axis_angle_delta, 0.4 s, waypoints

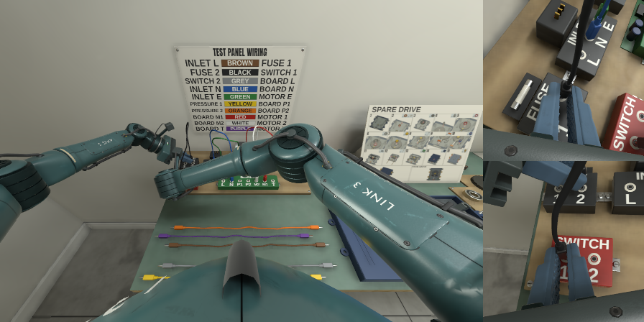R 504 217 63, 69 21 -69, 29 -96 0, 10. L 610 220 62, 19 -68 -71, -96 -27 0, 10. Base. Head 0 43. Camera 111 0 516, 73 0 -68, 0 -100 0

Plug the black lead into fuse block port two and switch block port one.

right position: 0.0 0.0 -0.9; rotation: 0.00 1.00 0.00 0.5; gripper: 0.0
left position: 0.0 0.0 -0.9; rotation: 0.96 0.26 -0.07 0.5; gripper: 0.0
base: 0.0 0.0 0.0
head: -0.1 0.0
